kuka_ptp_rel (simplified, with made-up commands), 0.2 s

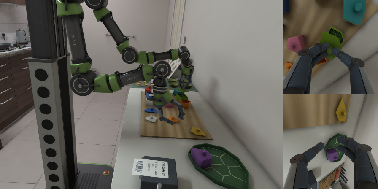R joints 3 1 110 -9 -112 -11, 539 -261 957, 61 -6 -79, 79 15 60, 31, tips 0 -25 145, 12 24 147, -12 24 147. L joints -1 28 74 -17 -73 -149, 677 236 958, -10 -5 -99, 86 49 -11, 5, tips 0 11 145, 12 -10 147, -12 -12 146. Torso joints 725. Base. Camera 364 -1033 1353, 2 94 -35, 100 0 6

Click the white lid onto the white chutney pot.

R: PTP_REL {A1 -5.40, A2 -2.00, A3 2.11, A4 -8.10, A5 1.25, A6 -14.71}
R: GRIP(32.1)
L: PTP_REL {A1 0.52, A2 0.51, A3 -0.84, A4 0.71, A5 0.54, A6 -1.41}
L: GRIP(0.0)
L: SET_index({index_x 0.0, index_y 1.1, index_z -0.9})
